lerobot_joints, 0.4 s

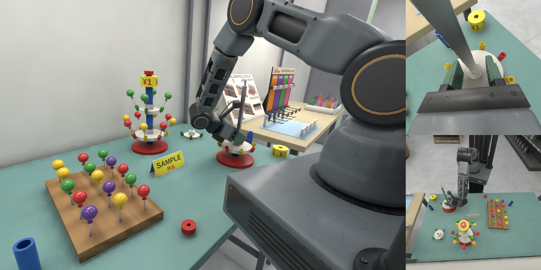R joints -7 60 94 -67 69 -27, 512 -105 98, -7 -88 -48, -100 8 -1, 47. Torso joints 536. Base. Camera -72 400 365, 81 -49 -34, -49 -87 7
{"j1.pos": -7.3, "j2.pos": 60.1, "j3.pos": 94.0, "j4.pos": -66.8, "j5.pos": 69.3, "j6.pos": -26.8, "grip.pos": 50, "t1.pos": 535.9, "forward.pos": 0.0, "left.pos": 0.0, "turn_left.pos": 0.0}

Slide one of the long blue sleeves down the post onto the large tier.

{"j1.pos": -15.2, "j2.pos": 53.0, "j3.pos": 98.9, "j4.pos": -61.8, "j5.pos": 72.5, "j6.pos": -29.3, "grip.pos": 50, "t1.pos": 535.9, "forward.pos": 0.2, "left.pos": 0.0, "turn_left.pos": 0.0}
